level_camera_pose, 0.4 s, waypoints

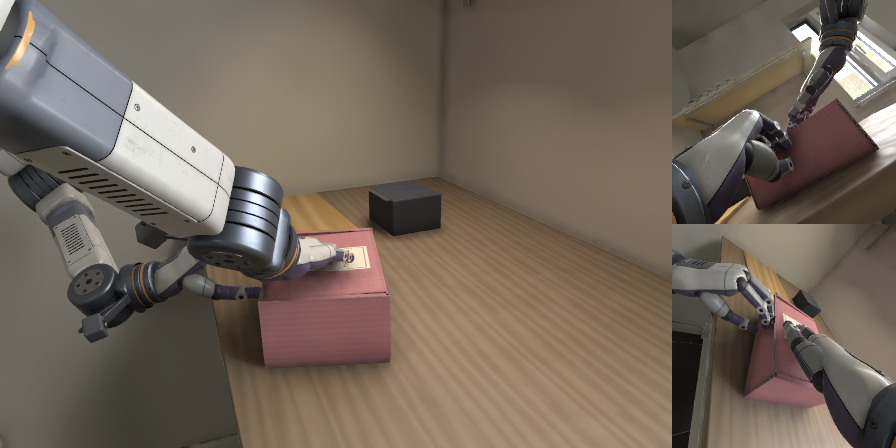R -64 301 532, 6 98 19, 25 -20 95, 28, tips 56 104 74, 27 143 97, -8 150 104, -19 143 99, -40 123 85. L -121 300 624, 91 41 2, -41 91 -1, 13, tips 15 -32 124, 21 -60 125, 5 -61 125, -13 -62 121, -28 -64 109. Base. Camera 1181, -1 33 94, 100 4 0
R484575383506598519525480595028t500500500i500500500m500500500r500500500l500500500 L470575406591541502459591499013t500500500i500500500m500500500r500500500l500500500 B500500500

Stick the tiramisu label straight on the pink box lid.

R474575383504598517523482596024i500499500m517492508r502501499l501500500 L470575406591540503460592499014t500501500i499496502 B500501500
